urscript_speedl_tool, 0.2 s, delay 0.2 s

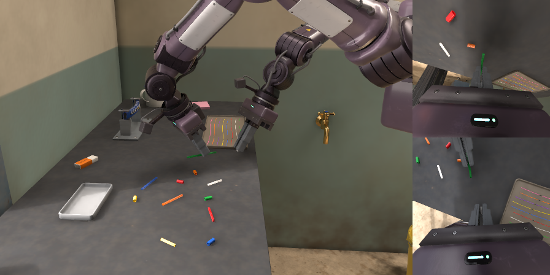R 91 373 916, -46 87 -18, -36 0 93, 6. L -6 360 857, 45 87 21, -42 0 91, 3. Camera 1208, 0 36 93, 100 0 0

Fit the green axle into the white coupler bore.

speedl(in_tool([0.000, 0.000, 0.000, 0.00, 0.00, 0.00]), a=5) # right
rq_move(255) # right
speedl(in_tool([-0.057, 0.020, 0.056, 0.01, -0.01, 0.06]), a=5) # left
rq_move(254) # left
